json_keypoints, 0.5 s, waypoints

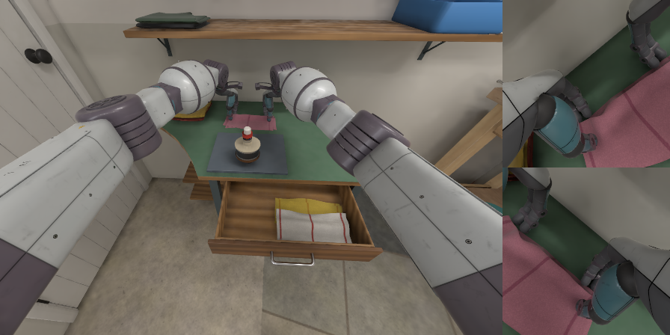R 1085 -55 761, -6 0 -100, 99 16 -6, 28, tips 22 36 152, 30 83 154, 5 85 154. L 1092 131 762, -6 2 -100, -99 16 6, 32, tips 22 -33 153, 30 -84 154, 6 -85 154. Base. Head 2 46. Camera 256 3 1239, 69 2 -72, 3 -100 0
{"right": {"points": [1092.4, -54.3, 881.0, 1061.3, -58.6, 762.7, 1108.5, -51.1, 759.7], "thumb": [21.7, 35.6, 152.5], "index": [29.6, 82.9, 153.9], "middle": [5.5, 84.9, 153.7]}, "left": {"points": [1098.8, 129.1, 882.1, 1066.1, 135.3, 763.9, 1117.3, 127.0, 760.7], "thumb": [21.7, -32.6, 153.1], "index": [29.8, -84.4, 154.2], "middle": [5.8, -85.3, 154.1]}, "base": [0.0, 0.0, 0.000], "head": [0.035, 0.802]}

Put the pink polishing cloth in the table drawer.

{"right": {"points": [1087.6, -55.3, 879.8, 1062.9, -58.8, 760.7, 1102.1, -52.6, 759.1], "thumb": [21.8, 40.2, 152.4], "index": [29.6, 77.9, 153.9], "middle": [5.5, 81.2, 153.9]}, "left": {"points": [1094.5, 130.3, 881.6, 1066.5, 135.2, 762.7, 1112.8, 128.0, 760.8], "thumb": [21.7, -34.8, 153.2], "index": [29.8, -82.8, 154.6], "middle": [5.8, -83.0, 154.1]}}
